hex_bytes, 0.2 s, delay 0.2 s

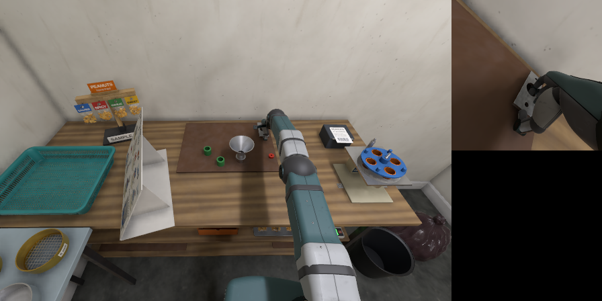R 210 723 812, 1 100 0, 2 -1 100, 22, tips 16 21 106, 17 73 107, 6 44 68. Base. Camera 729, 0 72 69, 100 0 0

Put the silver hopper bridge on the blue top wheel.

8018007D7800800800EB580080080080080080080D8017E8800800800
